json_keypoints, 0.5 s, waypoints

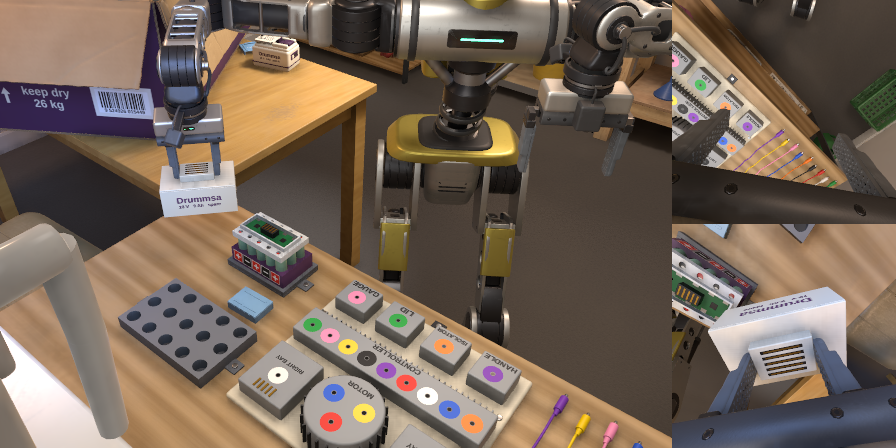R 261 -491 197, -13 -4 -99, 25 -97 1, 59. L 392 99 322, 0 0 -100, 0 100 0, 110. Base. Camera 1165 -178 797, -79 -5 -62, -8 100 1
{"right": {"points": [276.5, -486.0, 315.4, 250.8, -452.8, 196.2, 270.5, -529.5, 196.9]}, "left": {"points": [391.5, 98.9, 442.0, 391.4, 163.9, 322.0, 391.6, 33.9, 322.0]}, "base": [0.0, 0.0, 0.000]}

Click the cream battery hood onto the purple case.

{"right": {"points": [301.7, -398.7, 313.7, 297.4, -360.4, 194.8, 275.3, -426.9, 194.8]}, "left": {"points": [391.5, 99.0, 442.1, 391.4, 164.0, 322.0, 391.6, 34.0, 322.1]}}
